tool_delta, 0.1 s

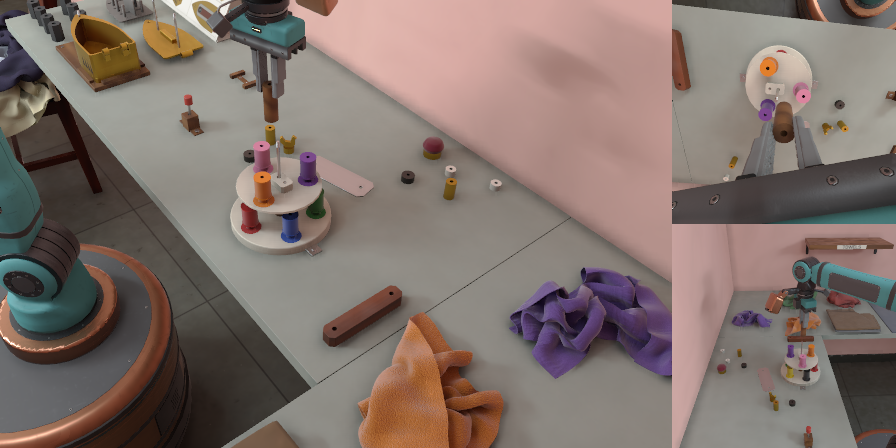R -92 533 882, 0 100 0, -83 0 55, 21. Base. Camera 817, 2 69 73, 100 -3 0

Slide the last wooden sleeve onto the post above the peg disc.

R503487524501501494479 B500500500
